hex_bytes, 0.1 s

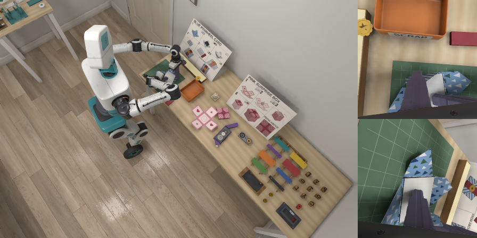R -31 1617 1011, 42 72 56, 43 -70 58, 0. L 57 1578 1005, 8 97 -22, -59 -13 -80, 0. Base. Camera 1634, 4 93 38, 100 -4 0

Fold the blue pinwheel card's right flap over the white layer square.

800800800800800800FFF75C7DB83379D7C97F3FFC800800800
